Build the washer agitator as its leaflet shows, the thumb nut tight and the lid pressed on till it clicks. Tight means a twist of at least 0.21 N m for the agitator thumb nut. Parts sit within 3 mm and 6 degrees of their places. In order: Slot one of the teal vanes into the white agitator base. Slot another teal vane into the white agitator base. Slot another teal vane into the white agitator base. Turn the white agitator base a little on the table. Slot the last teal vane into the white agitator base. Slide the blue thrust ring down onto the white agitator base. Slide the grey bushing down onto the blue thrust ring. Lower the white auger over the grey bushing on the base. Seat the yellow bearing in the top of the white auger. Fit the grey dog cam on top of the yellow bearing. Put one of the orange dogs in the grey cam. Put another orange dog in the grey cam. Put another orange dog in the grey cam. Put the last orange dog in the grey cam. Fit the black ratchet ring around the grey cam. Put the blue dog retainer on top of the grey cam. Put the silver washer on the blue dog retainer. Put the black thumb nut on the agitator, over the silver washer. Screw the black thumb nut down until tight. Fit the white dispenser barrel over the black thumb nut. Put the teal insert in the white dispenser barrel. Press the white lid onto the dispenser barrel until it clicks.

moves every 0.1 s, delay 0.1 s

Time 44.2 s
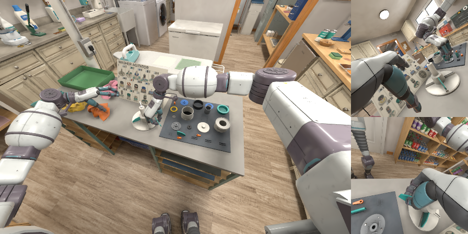C553 R464652360514599508417516447000t521549653i533568654m508568654e577570341 L395633382552581528429559461119t521514652i530370654m506370654e359613251 E494552

R463517511502508499500
R477519507502505500500
R490517503t502523492
R498511501
R501506500
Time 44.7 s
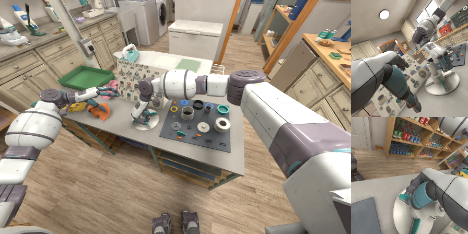C553 R450660364518598508412519456000t521548653i533568654m508568654e565574341 L395633382552581528429559461119t521514652i530370654m506370654e359613251 E494552

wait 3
R500500500
hold
hold
R499502502
R499504504500499501500
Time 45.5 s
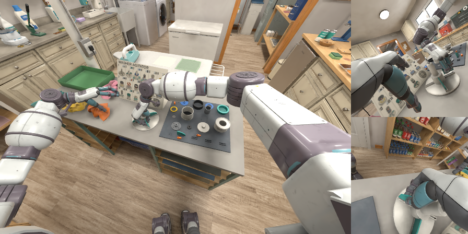C553 R450661364517598508412519456000t521549653i533568654m508568654e565575341 L395633382552581528429559461119t521514652i530370654m506370654e359613251 E494552

R498506505499499502500
R499506505
R499505504
R499503501
R499502499
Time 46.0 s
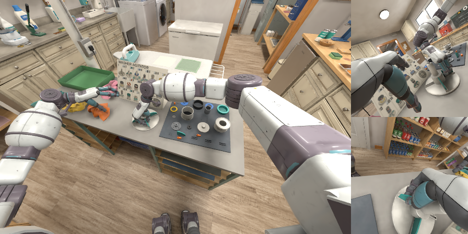C553 R449663366515599508412517455000t521549653i533568654m508568654e564577341 L395633382552581528429559461119t521514652i530370654m506370654e359613251 E494552

R498502499
R498501499
R499501499500500501500
R502501501497500506500
R505502502494500512500e519517492
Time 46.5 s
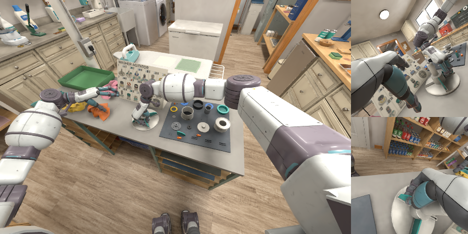C553 R448664366514599507412516455000t521549653i533568654m508568654e565579340 L395633382552581528429559461119t521514652i530370654m506370654e359613251 E494552

R507503504493500515500e523523489
R508504504493500515500e520524487
R505505503495500510500e512518490
R502504502
hold
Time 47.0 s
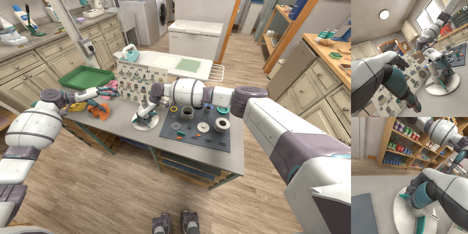C553 R450666367493600497411492454000t521549653i533568654m508568654e573588335 L395633382552581528429559461119t521514652i530370654m506370654e359613251 E494552

R500502499
hold
R500501500
hold
hold
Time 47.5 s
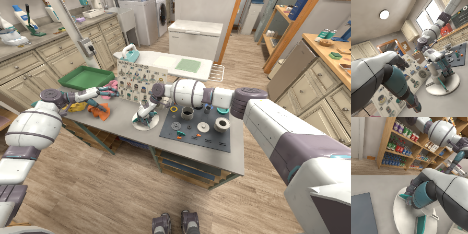C553 R450666367493600497411492454000t521549653i533568654m508568654e573588335 L395633382552581528429559461119t521514652i530370654m506370654e359614251 E494552

Rt502517494i498491497m500491496
R500500500t500506498i499497499m500497499
Rt500499500i500501500m500501500
hold
Ri500501500m500501500
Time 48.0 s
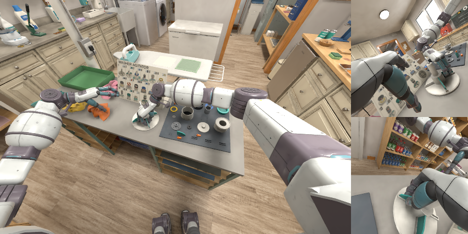C553 R450666367493600497411492454003t521547654i533570655m508570655e573588335 L395633382552581528429559461119t521514652i530370654m506370654e359613251 E494552

Rt500499500i500501500m500501500
Rt500497500i500503500m500503500
Rt500492499i500507499m500507499
R500497500i500507500
R500493500t501499500i500501500m501500500
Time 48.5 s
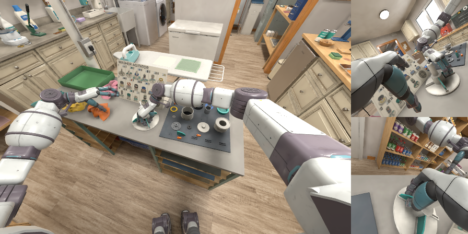C553 R450666367493600497411492454015t520541653i533576654m508576654e573588335 L395633382552581528429559461119t521514652i530370654m506370654e359613251 E494552

R500484500t501499500i500501500m501500500
R500477501t501497500i500502500m500503500
R499470503500502499500
R498468503500503499500t500498500i500501500m500502500e504480507
R498468505500504499500t500496500i500503500m500504500e504478508
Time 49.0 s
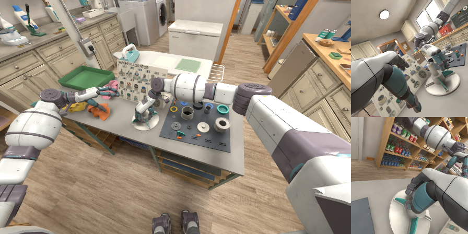C553 R450653368494600498410493457021t521537653i533578654m509579654e575581338 L395633382552581528429559461119t521514652i530370654m506370654e359613251 E494552

R497470506500504499500t500497500m500503500
R497473506500504498500t500494500i500506500m500506500
R496473507501505498500t500498500i500502500m500502500
R496475508501505499500t500496500i500504500m500504500
R496477509500505499500t500498500m500502500e498484505
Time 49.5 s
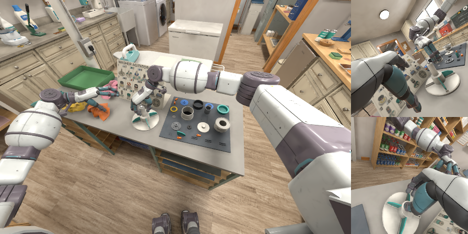C553 R448639371496600499407496464030t521533653i533583654m509584654e576572340 L395633382552581528429559461119t521514652i530370654m506370654e359613251 E494552

R495478509500505499500t500495500i500505500m500505500e496483505
R494478511500505498500t500498500i500502500m500502500
R493478512500505498500t500495500i500504500m500504500
R493480513500505499500t500498500i500502500m500502500
R494484512501504499500t500495500i500505500m500505500
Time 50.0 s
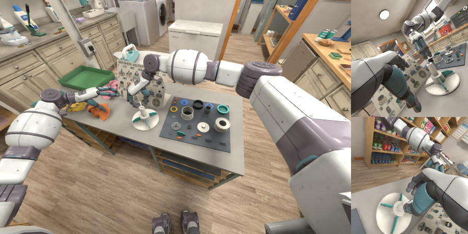C553 R445627377499600499404499473041t521527653i534589654m509589654e573564343 L395633382552581528429559461119t521514652i530370654m506370654e359613251 E494552

R496491510501503499500t500498500i500502500m500502500
R497497506500502499500t501495500i500504500m500504500
R499501503t501495500i500504500m500504500
R499502501500501500500
hold
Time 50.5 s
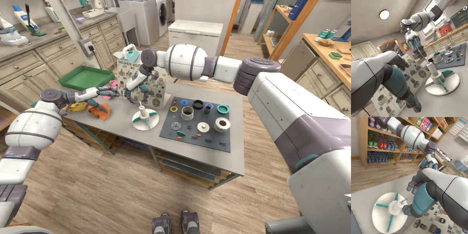C553 R444625380500600499403500476053t522521653i534594654m509595654e571563344 L395633382552581528429559461119t521514652i530370654m506370654e359613251 E494552

hold
hold
hold
R500508500
R501516500e500505499
R501525500e499509499
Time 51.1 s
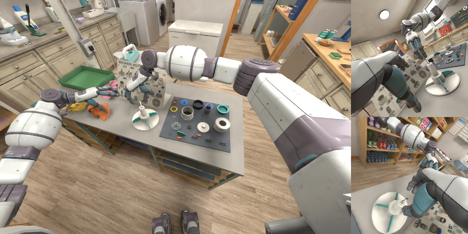C553 R444629380500600499403500477054t522521653i534595654m509595654e570564343 L395633382552581528429559461119t521514652i530370654m506370654e359613251 E494552

R500527500
R500529499
R500526500
R500521500
R500517499
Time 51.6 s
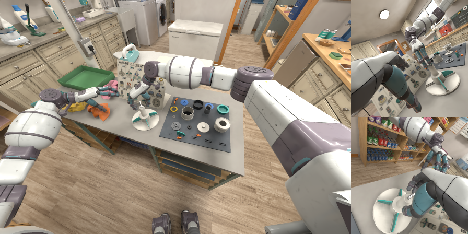C553 R444642380500600499403500477054t522521653i534595654m509595654e569571342 L395633382552581528429559461119t521514652i530370654m506370654e359613251 E494552

R500509500
hold
R500501500
Rt500503500i500499500m500499500
Rt500506500i500495500m500495500
